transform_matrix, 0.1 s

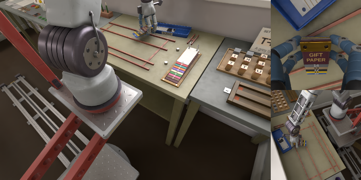R 794 118 825, 0 0 -100, -45 -90 0, 52, tips 19 -34 147, 18 34 147, -18 34 146, -18 -34 146. Base. Camera 174 -321 1225, 43 44 -78, 60 -79 -11
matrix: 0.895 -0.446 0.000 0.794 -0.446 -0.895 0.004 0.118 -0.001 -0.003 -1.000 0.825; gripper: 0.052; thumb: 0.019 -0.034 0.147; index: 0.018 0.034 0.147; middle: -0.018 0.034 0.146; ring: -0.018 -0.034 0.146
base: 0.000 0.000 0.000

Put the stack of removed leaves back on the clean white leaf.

matrix: 0.913 -0.409 0.000 0.787 -0.409 -0.913 0.004 0.092 -0.001 -0.003 -1.000 0.846; gripper: 0.037; thumb: 0.019 -0.032 0.146; index: 0.018 0.030 0.146; middle: -0.018 0.031 0.146; ring: -0.018 -0.031 0.146
